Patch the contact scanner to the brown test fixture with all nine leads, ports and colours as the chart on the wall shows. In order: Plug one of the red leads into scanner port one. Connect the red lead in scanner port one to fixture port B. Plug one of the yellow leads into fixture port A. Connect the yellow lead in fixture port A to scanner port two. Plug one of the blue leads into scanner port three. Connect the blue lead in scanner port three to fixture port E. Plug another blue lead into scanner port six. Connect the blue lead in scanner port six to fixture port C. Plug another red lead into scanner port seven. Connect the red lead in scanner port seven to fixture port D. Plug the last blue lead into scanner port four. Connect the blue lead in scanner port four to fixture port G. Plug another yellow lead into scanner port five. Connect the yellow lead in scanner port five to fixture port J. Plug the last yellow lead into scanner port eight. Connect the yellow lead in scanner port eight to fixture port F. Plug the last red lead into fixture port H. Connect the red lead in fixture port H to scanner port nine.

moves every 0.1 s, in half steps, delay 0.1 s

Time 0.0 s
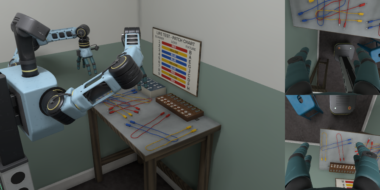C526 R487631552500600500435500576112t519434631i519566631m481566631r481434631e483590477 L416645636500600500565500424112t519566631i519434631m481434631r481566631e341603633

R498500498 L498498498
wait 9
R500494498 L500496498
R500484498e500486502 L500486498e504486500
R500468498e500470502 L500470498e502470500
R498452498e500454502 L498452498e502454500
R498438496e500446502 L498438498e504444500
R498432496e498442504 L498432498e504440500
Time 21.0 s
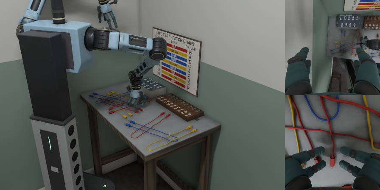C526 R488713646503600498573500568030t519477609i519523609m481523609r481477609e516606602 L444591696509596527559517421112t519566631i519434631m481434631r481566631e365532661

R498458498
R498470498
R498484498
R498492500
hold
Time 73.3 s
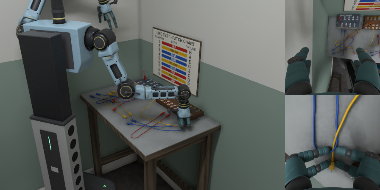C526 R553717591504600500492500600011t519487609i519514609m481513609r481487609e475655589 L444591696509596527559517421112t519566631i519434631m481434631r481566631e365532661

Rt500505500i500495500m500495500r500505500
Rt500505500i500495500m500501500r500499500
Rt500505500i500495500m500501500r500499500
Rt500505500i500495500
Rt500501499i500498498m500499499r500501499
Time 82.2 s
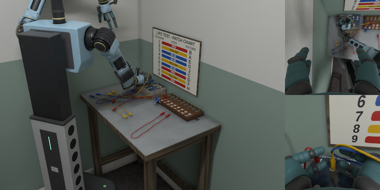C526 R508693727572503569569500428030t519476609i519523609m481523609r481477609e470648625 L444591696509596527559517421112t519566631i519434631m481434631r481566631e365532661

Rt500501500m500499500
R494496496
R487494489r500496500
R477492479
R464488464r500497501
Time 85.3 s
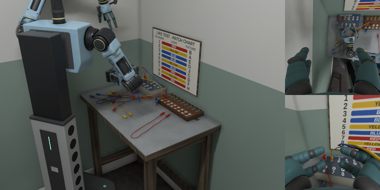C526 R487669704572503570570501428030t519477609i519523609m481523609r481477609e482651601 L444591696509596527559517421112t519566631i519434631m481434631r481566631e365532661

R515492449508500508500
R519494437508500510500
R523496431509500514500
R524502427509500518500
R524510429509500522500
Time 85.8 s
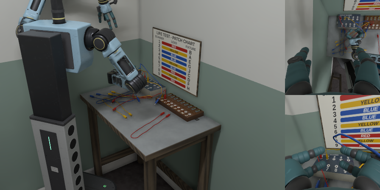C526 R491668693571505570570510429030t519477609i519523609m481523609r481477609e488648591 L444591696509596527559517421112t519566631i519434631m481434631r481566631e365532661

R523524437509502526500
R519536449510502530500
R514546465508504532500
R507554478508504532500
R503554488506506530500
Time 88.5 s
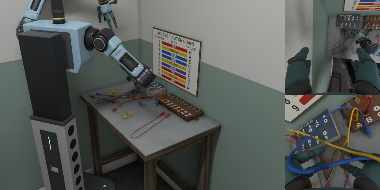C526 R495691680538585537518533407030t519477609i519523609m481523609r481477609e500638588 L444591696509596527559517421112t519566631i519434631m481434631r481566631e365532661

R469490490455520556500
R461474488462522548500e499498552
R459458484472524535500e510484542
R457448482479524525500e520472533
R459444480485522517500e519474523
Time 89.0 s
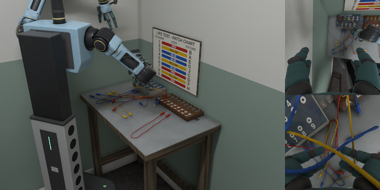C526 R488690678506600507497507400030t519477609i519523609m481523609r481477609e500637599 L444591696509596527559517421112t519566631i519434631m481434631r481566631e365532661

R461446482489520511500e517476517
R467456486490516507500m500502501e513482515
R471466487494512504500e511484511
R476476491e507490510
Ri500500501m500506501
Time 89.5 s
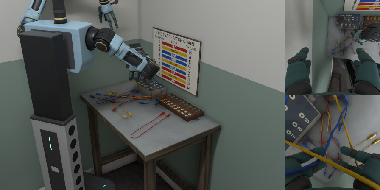C526 R484682675498600499486499401030t519477609i519523609m481519608r481477609e504632602 L445592696509596527559517421112t519566631i519434631m481434631r481566631e364532661

R480484493498506498500m500507501
Rm500508501
Rm500509501
Rm500510501
Rm500510501
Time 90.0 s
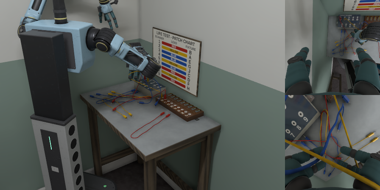C526 R483681675496600498486497401030t519477609i519523610m481519609r481477609e505632602 L445592696509596527559517421112t519566631i519434631m481434631r481566631e364532661

Rm500510501
Rm500510501
Rm500510501
Rm500510501
Ri500499499
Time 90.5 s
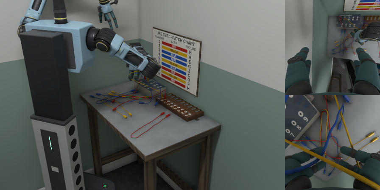C526 R483681675496600498486498401030t519477609i519523610m481522609r481477609e505632602 L445592696509596527559517421112t519566631i519434631m481434631r481566631e363532661

hold
Rm500509501
hold
hold
hold
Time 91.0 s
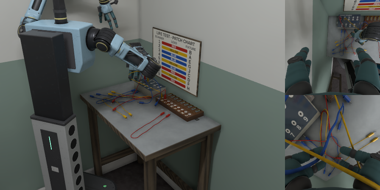C526 R483681675496600498486498401029t519477609i519523609m481523609r481477609e505632602 L445592696509596527559517421112t519566631i519434631m481434631r481566631e363532661

hold
Ri500501500
hold
hold
Ri500500501
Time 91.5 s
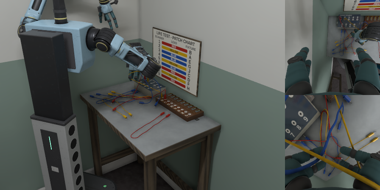C526 R483681675496600498486498401030t519477609i519523609m481523609r481477609e505632602 L445592696509596527559517421112t519566631i519434631m481434631r481566631e363532661

hold
Rm500508501
hold
hold
hold
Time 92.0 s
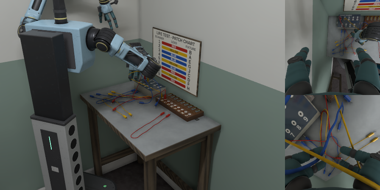C526 R483681675496600498486498401030t519477609i519523610m481524609r481477609e505632602 L445592696509596527559517421112t519566631i519434631m481434631r481566631e363532661

hold
Ri500500499
hold
hold
Ri500501500
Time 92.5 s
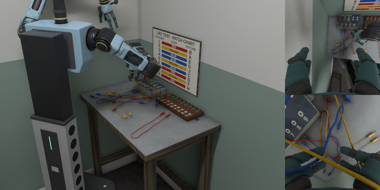C526 R483681675496600498486498401030t519477609i519523609m481524609r481477609e505632602 L445592696509596527559517421112t519566631i519434631m481434631r481566631e363532661

Rm500507500
hold
hold
Rm500507501
hold
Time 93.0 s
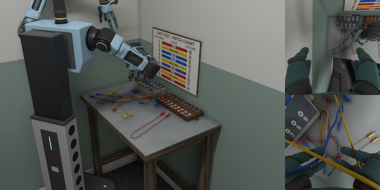C526 R483681675496600498486498401030t519477609i519523609m481523609r481477609e505632602 L445592696509596527559517421112t519566631i519434631m481434631r481566631e363532661

hold
hold
hold
hold
Ri500499500
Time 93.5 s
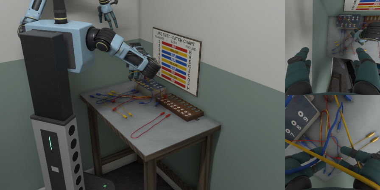C526 R483681675496600498486498401030t519477609i519523609m481523609r481477609e505632602 L445592696509596527559517421112t519566631i519434631m481434631r481566631e363532661

hold
hold
hold
hold
hold
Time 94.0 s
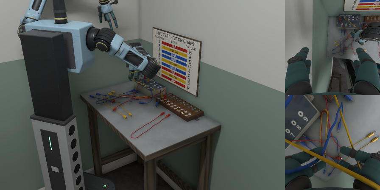C526 R483681675496600498486498401030t519477609i519523609m481523609r481477609e505632602 L445592696509596527559517421112t519566631i519434631m481434631r481566631e363532661

hold
Ri500501501
hold
hold
hold
hold
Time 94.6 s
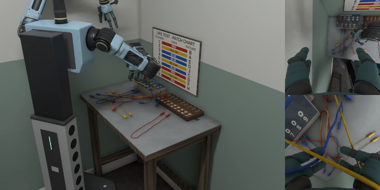C526 R483681675496600498486498401030t519477609i519523610m481523609r481477609e505632602 L445592696509596527559517421112t519566631i519434631m481434631r481566631e363532661

hold
Ri500500499
hold
hold
hold
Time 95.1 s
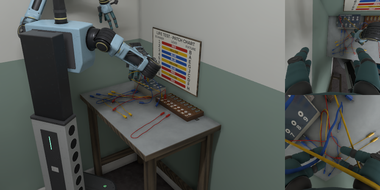C526 R483681675496600498486498401030t519477609i519523609m481523609r481477609e505632602 L445592696509596527559517421112t519566631i519434631m481434631r481566631e363532661

hold
hold
hold
hold
Rm500506501
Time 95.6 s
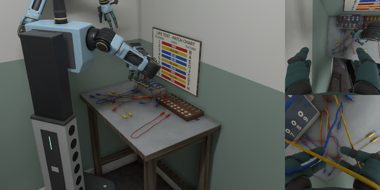C526 R483681675496600498486498401030t519477609i519523609m481523609r481477609e505632602 L445592696509596527559517421112t519566631i519434631m481434631r481566631e363532661

hold
hold
hold
Rm500507501
hold
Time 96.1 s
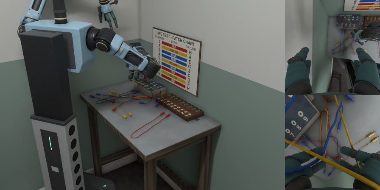C526 R483681675496600498486498401030t519477609i519523609m481523609r481477609e505632602 L445592696509596527559517421112t519566631i519434631m481434631r481566631e363532661

hold
hold
Ri500500501
Rm500508501
hold
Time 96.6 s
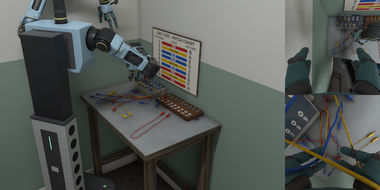C526 R483681675496600498486498401030t519477609i519523609m481523609r481477609e505632602 L445592696509596527559517421112t519566631i519434631m481434631r481566631e363532661

hold
hold
hold
R488492497
R494498498500504494500i500500499
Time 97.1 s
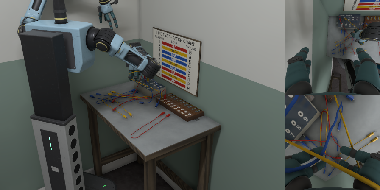C526 R483681675496600498486498401030t519477609i519523610m481523609r481477609e505632602 L445592696509596527559517421112t519566631i519434631m481434631r481566631e363532661

R504506502502502494500
R514514507502500492500
R527522513504498492500
R539528516504496492500
R547534520504494492500m500505501
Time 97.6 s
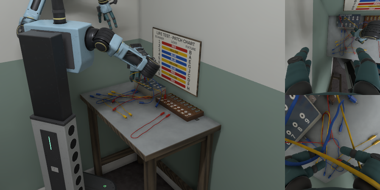C526 R485683676497600499488499401030t519477609i519523609m481525609r481477609e505631602 L443591696509596527559517421112t519566631i519434631m481434631r481566631e364532661

R553538519504494494500
R551536519506492494500m500503500
R543532516506492494500m500499499
R531524510m500498499
R520516507504496496500m500497499
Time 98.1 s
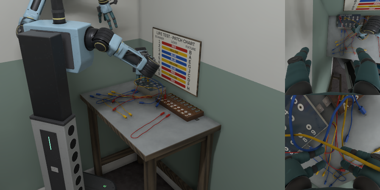C526 R495690680501600502493502400030t519477609i519523609m481526610r481477609e505631603 L444592696509596527559517421112t519566631i519434631m481434631r481566631e365532661

R512508503
hold
hold
hold
hold
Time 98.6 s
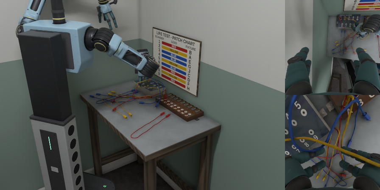C526 R498692681502600503495503400030t519477609i519523609m481523609r481477609e505631603 L444591696509596527559517421112t519566631i519434631m481434631r481566631e365532661

R498492498
R498484500
R498472500500502500500
R500462500
R500450500500504500500
R500440500500506500500
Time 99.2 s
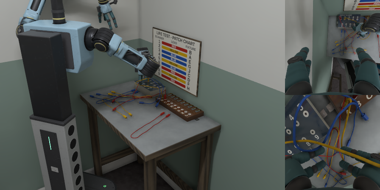C526 R498689681502600503494504400030t519477609i519523609m481523609r481477609e505631603 L444591696509596527559517421112t519566631i519434631m481434631r481566631e365532661

R496434500500508500500
R496430498500510498500
R494430498502510498500
R494432498502512498500
R494438498502512498500
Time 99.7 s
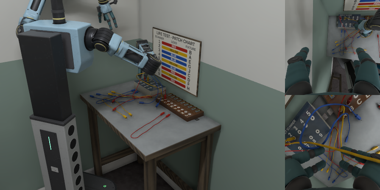C526 R498676681503600504489504401030t519477609i519523609m481523609r481477609e507627604 L444591696509596527559517421112t519566631i519434631m481434631r481566631e365532661

R494446498502510498500e512474505
R496458498502508498500e512476503
R496468496502506498500
hold
R496486494i500502501
